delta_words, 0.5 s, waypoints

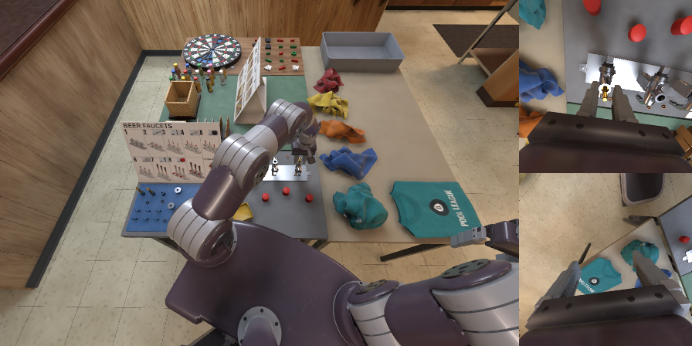R 552 561 95, 0 100 0, -91 0 42, 94. L 179 796 522, 0 100 0, -100 0 2, 27. Base. Head 25 60. Camera 921, 0 87 50, 100 0 0

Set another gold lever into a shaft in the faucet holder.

R right 0 L left 2 up 23 near 5 tipaway 0 open 8 B500500500
